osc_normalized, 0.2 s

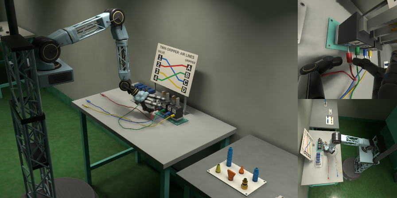R 736 -137 59, 56 -51 -65, 9 -75 66, 26, tips 0 -26 158, 30 125 157, 0 23 160, -30 122 159. Base. Camera -448 -1943 1116, 48 77 -41, 85 -53 0

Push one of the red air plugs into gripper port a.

[-0.018, -0.013, 0.000, 0.006, -0.028, 0.022, 0.66, 0.000, 0.000, 0.000, 0.000, 0.000, 0.000, 0.000, 0.000, 0.000, 0.000, 0.000, 0.000, 0.000, 0.000, 0.000]
